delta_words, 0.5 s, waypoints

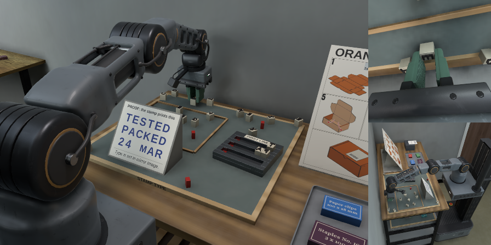R 39 428 977, 7 99 11, -87 0 50, 19. Base. Camera 469, 0 47 88, 100 0 0

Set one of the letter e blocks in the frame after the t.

R right 35 up 38 near 66 tipnear 1 ccw 19 tipleft 1 close 6 B500500500
